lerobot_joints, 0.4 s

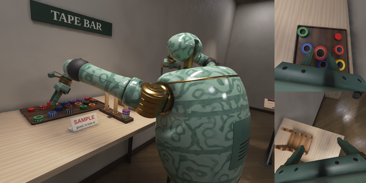R joints 151 55 -99 116 -145 148 44, 489 -324 240, 32 -38 -87, -76 -65 0, 110. L joints 126 33 -123 56 -129 110 72, 673 446 64, 0 51 -86, 100 -1 -1, 41. Torso joints 169. Base. Camera -220 602 345, 74 -64 -22, -64 -77 8
{"right_j1.pos": 150.9, "right_j2.pos": 55.0, "right_j3.pos": -99.3, "right_j4.pos": 116.5, "right_j5.pos": -145.3, "right_j6.pos": 147.6, "right_j7.pos": 43.9, "right_grip.pos": 100, "left_j1.pos": 125.8, "left_j2.pos": 33.5, "left_j3.pos": -123.1, "left_j4.pos": 56.3, "left_j5.pos": -129.3, "left_j6.pos": 109.8, "left_j7.pos": 72.4, "left_grip.pos": 37, "t1.pos": 168.7, "forward.pos": 0.0, "left.pos": 0.0, "turn_left.pos": 0.0}

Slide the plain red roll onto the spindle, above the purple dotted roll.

{"right_j1.pos": 150.9, "right_j2.pos": 55.1, "right_j3.pos": -99.3, "right_j4.pos": 116.5, "right_j5.pos": -145.3, "right_j6.pos": 147.6, "right_j7.pos": 44.0, "right_grip.pos": 100, "left_j1.pos": 137.6, "left_j2.pos": 37.7, "left_j3.pos": -124.0, "left_j4.pos": 84.6, "left_j5.pos": -130.8, "left_j6.pos": 122.2, "left_j7.pos": 85.1, "left_grip.pos": 33, "t1.pos": 168.7, "forward.pos": 0.0, "left.pos": -0.1, "turn_left.pos": 0.0}
